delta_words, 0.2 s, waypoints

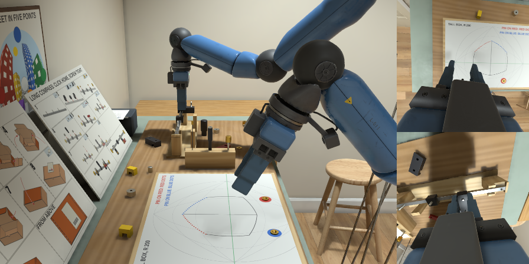R -59 362 1353, 0 100 0, 3 0 100, 23. L 75 298 629, -47 88 8, 17 0 99, 40. Base. Camera 475, 0 32 95, 100 1 0

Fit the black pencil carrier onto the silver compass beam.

R down 12 tipleft 1 close 23 L away 1 tipaway 0 B500500500
